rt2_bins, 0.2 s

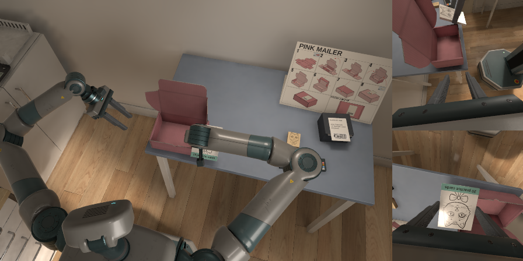R 550 -129 121, 42 0 -91, -3 100 -1, 109. L 559 219 140, 2 -56 -83, -100 -3 0, 50. Base. Camera -22 -260 1207, 49 15 -86, 24 -97 -3

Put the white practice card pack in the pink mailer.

0 133 163 127 128 128 127 75 128 128 128 128 128 128 155 128 128 128
